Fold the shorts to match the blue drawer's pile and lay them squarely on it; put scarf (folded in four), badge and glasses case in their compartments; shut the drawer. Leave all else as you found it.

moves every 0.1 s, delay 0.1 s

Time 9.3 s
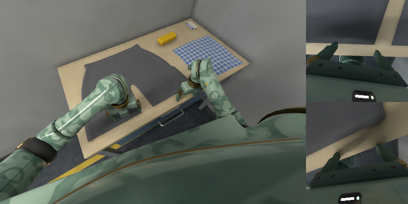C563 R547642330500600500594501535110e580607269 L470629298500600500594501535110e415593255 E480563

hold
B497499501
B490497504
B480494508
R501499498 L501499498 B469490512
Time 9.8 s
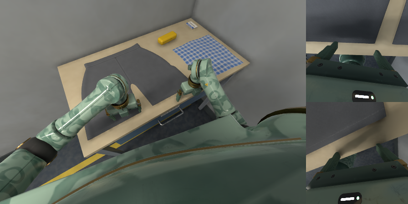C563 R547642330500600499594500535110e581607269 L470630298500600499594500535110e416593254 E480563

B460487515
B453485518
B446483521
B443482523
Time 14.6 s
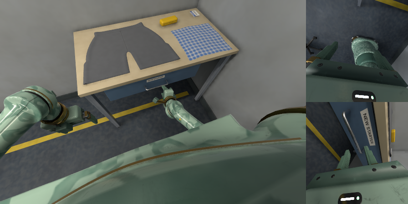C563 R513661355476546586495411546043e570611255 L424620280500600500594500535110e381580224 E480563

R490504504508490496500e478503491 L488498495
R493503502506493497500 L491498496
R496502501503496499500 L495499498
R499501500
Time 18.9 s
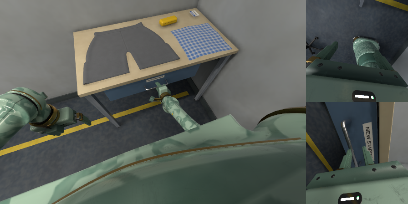C563 R506665366468538587487407535032e551612259 L420620279500600500594500535110e380578220 E480563

R501499502496501499500e542498526
R503504499492501497500
R504507498490501496500
R501508496488500496500
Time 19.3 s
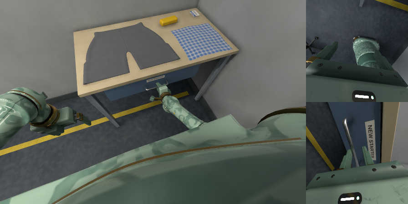C563 R507667365470545584485411543032e565611269 L420620279500600500594500535110e379578220 E480563

R501507497490500496500
R501506501
R499504503
R498503504
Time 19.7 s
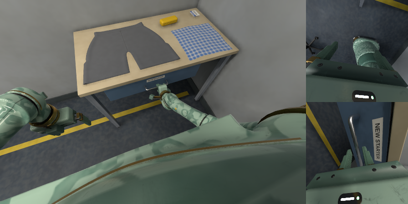C563 R507669365473555579481417552032e567609274 L420620279500600500594500535110e379578220 E480563

R499503504
R499503504
R499502505
R498502505
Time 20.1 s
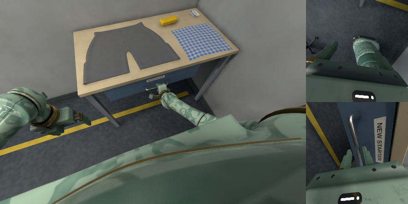C563 R506671367473555579481417552032e565609275 L420620279500600500594500535110e379578220 E480563

R499502503
R500501501499500500500
hold
hold
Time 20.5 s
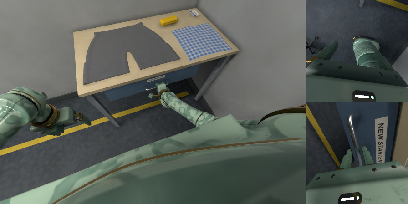C563 R506671368473556578481417552032e565609277 L420620279500600500594500535110e380578220 E480563

hold
R500499500500500500468
hold
R500499500
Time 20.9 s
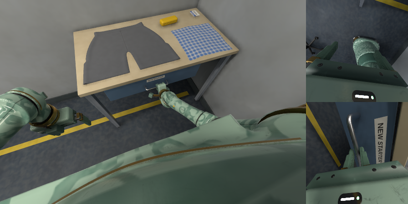C563 R506671369472556578481417552011e565609277 L420620279500600500594500535110e380578220 E480563

R500501499
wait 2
R501501498
R501501496
R503501492
R504501488
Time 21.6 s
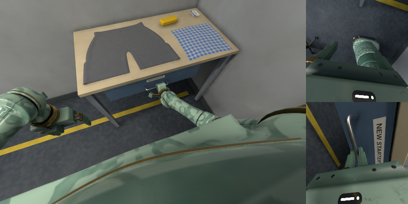C563 R506671368472556578481417552012e565609276 L420620279500600500594500535110e380578220 E480563

R506501483
R507501481
R507501478
R508501476
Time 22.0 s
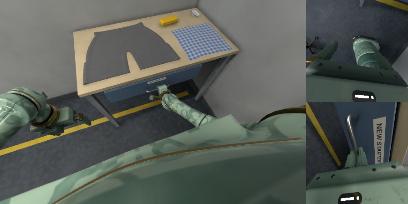C563 R508671363473556579481417552012e569610270 L420620279500600500594500535110e380578220 E480563

R509501474
R510501472
R510501470
R510501470
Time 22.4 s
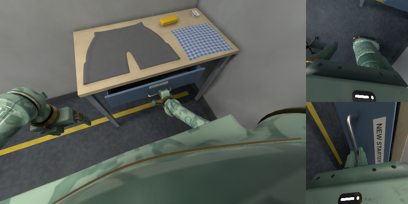C563 R512671353473555579481417552012e574610261 L420620279500600500594500535110e380578220 E480563

R510502471
R510502471
R510502470
R510502470
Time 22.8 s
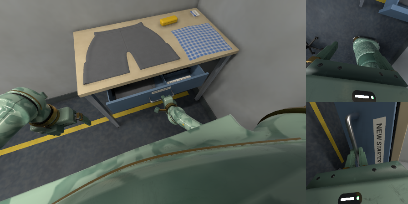C563 R516671342473555579481417552012e578609251 L420620279500600500594500535110e380578220 E480563

R510502470
R510502471
R510502471
R510502470
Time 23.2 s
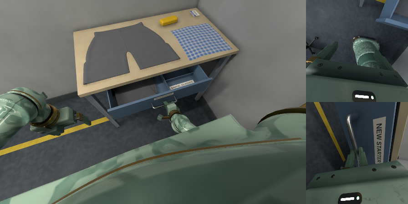C563 R520671332473555579481416552012e581608241 L420620279500600500594500535110e380578220 E480563

R510502470
R510502469
R510502469
R510502470498499500500
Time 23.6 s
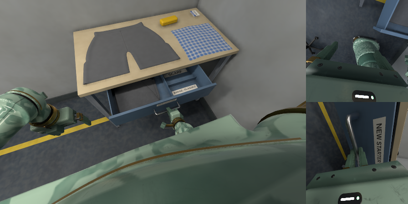C563 R524671321472555579481416552012e582604230 L420620279500600500594500535110e380578220 E480563

R510502470
R510502470
R510501471
R508501475
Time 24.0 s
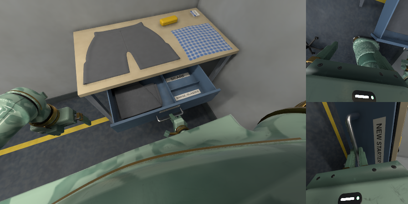C563 R528671310472555578481417552012e583600220 L420620279500600500594500535110e380578220 E480563

R507501480
R505501484
R504501488
hold
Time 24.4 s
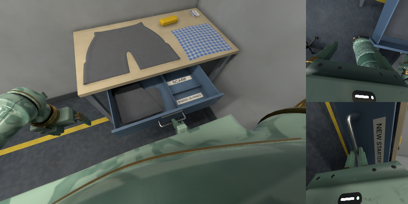C563 R530671304472556578481417552012e583597216 L420620279500600500594500535110e380578220 E480563

R502501494
hold
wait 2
R500501497
R499501501
